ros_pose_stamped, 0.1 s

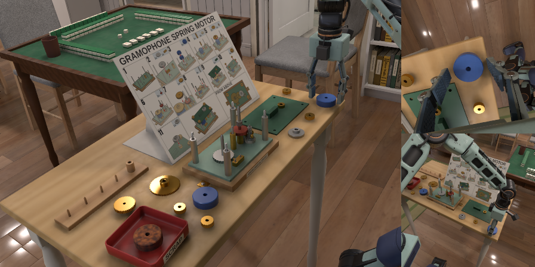R 297 -437 32, -1 -1 -100, -96 27 1, 75. Camera 189 698 611, 36 -77 -53, -92 -37 -10
pose: {position: {x: 0.2966, y: -0.4374, z: 0.0325}, orientation: {x: 0.604, y: -0.797, z: 0.000, w: 0.008}}
gripper: {position: 0.0753}

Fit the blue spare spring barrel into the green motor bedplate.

pose: {position: {x: 0.2965, y: -0.4374, z: 0.0325}, orientation: {x: 0.604, y: -0.797, z: 0.000, w: 0.008}}
gripper: {position: 0.0503}
